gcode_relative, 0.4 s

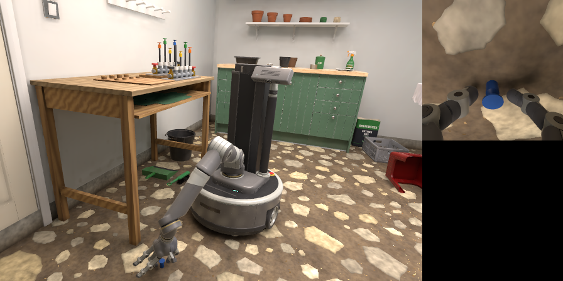R 632 -37 33, -6 -25 -97, 91 -41 5, 42, tips 0 -34 176, 30 123 158, 0 31 178, -30 122 160. Base. Camera 1321 680 999, -79 -53 -32, -57 82 5

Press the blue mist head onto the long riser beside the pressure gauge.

G91 G1 X-0.7 Y-2.1 Z-5.6 A11.0 B-5.1 C-0.8 S41.7
